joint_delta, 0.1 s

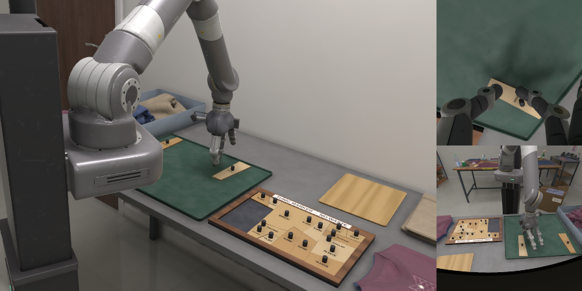R joints -36 52 -4 96 -3 37 -27, 545 316 66, 1 1 -100, 69 72 2, 21, tips 0 -24 176, 30 120 162, 0 21 178, -30 124 157. Torso joints 857. Base. Camera -195 -849 713, 49 77 -40, 86 -51 8

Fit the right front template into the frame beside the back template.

R435523474452526532564499t500500500i500504496m500500500r500499500 B500500500
